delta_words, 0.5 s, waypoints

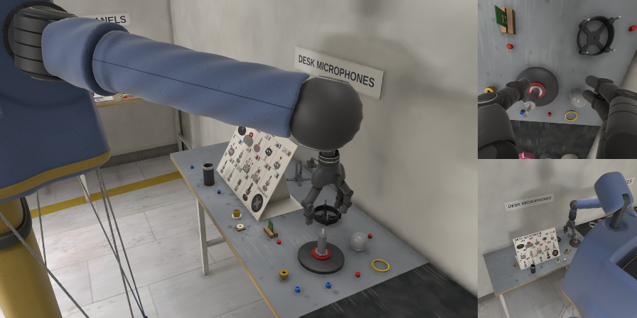R 253 680 967, 3 100 2, 88 -4 48, 101, tips 0 -63 177, 15 61 178, -15 61 178. Base. Camera 797, -1 45 89, 100 3 0

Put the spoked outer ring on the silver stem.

R right 34 up 6 away 120 tipnear 1 ccw 7 tipleft 1 open 1t500500500i500500500m500500500 B500500500
